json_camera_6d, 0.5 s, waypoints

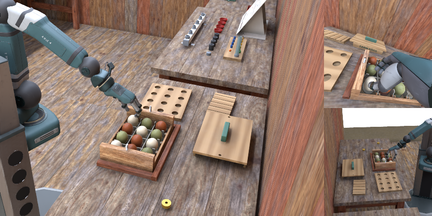R -115 10 1400, 23 66 71, 81 28 -51, 38, tips 15 20 125, 21 74 126, 4 73 125. Base. Camera 858, 6 -84 -54
{"arm": {"position": [-0.115, 0.010, 1.400], "rotation": [0.539, -0.697, 0.474, 0.811, 0.278, -0.515], "gripper": 0.038, "thumb": [0.015, 0.020, 0.125], "index": [0.021, 0.074, 0.126], "middle": [0.004, 0.073, 0.125]}, "base": [0.000, 0.000, 0.000]}

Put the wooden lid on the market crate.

{"arm": {"position": [-0.097, 0.008, 1.324], "rotation": [0.562, -0.579, 0.591, 0.826, 0.350, -0.442], "gripper": 0.039, "thumb": [0.015, 0.020, 0.125], "index": [0.021, 0.073, 0.125], "middle": [0.004, 0.073, 0.125]}, "base": [0.000, 0.000, 0.000]}
